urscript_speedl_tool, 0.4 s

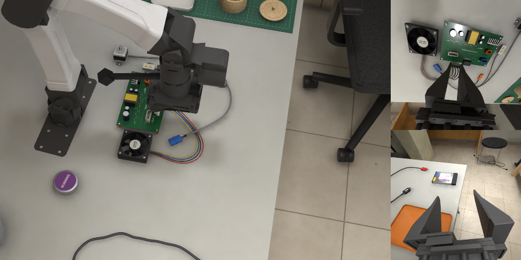R -196 1046 46, 90 44 5, 13 -14 -98, 75. L -46 1119 712, 0 100 9, 16 -9 98, 20. Camera 1184, 3 86 50, 100 -3 0

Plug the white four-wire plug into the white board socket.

speedl(in_tool([0.000, 0.000, 0.000, 0.00, 0.00, 0.00]), a=5) # right
rq_move(0) # right
speedl(in_tool([0.036, -0.007, -0.003, -0.05, 0.00, -0.01]), a=5) # left
rq_move(221) # left
